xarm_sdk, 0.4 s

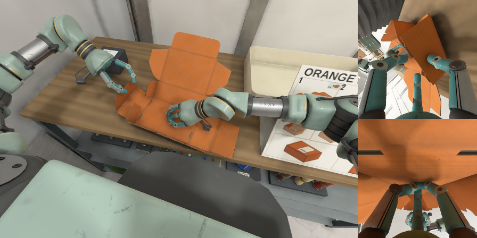R 424 166 853, 7 72 -69, -83 42 36, 0, tips 0 1 142, 2 10 146, -7 5 148. L 437 344 950, -7 -71 -70, 6 70 -72, 48, tips 0 33 147, 28 -16 146, -28 -16 146. Base. Head 19 55. Camera 92 24 1363, 54 18 -82, 32 -95 0
right.set_servo_cartesian([424.2, 166.5, 852.9, 152.7, 39.2, -135.0])
right.set_gripper_position(0)
right.move_thumb(0.0, 0.7, 142.4)
right.move_index(2.0, 9.6, 145.9)
right.move_middle(-6.9, 5.3, 147.6)
left.set_servo_cartesian([436.9, 344.1, 949.6, -134.3, -0.2, 174.8])
left.set_gripper_position(289)
left.move_thumb(0.0, 32.8, 146.7)
left.move_index(27.8, -15.8, 146.5)
left.move_middle(-27.5, -15.7, 146.4)
base.move(0.0, 0.0, 0.0)
head.move(18.6, 55.3)

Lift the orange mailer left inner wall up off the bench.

right.set_servo_cartesian([421.9, 167.9, 844.0, 152.9, 38.5, -134.9])
right.set_gripper_position(267)
right.move_thumb(0.0, 22.5, 126.5)
right.move_index(-29.3, -16.7, 112.5)
right.move_middle(30.4, -17.3, 111.0)
left.set_servo_cartesian([432.7, 294.7, 961.6, -134.0, -0.3, 174.8])
left.set_gripper_position(287)
left.move_thumb(0.0, 31.1, 146.3)
left.move_index(27.6, -15.8, 146.0)
left.move_middle(-28.1, -16.4, 146.0)
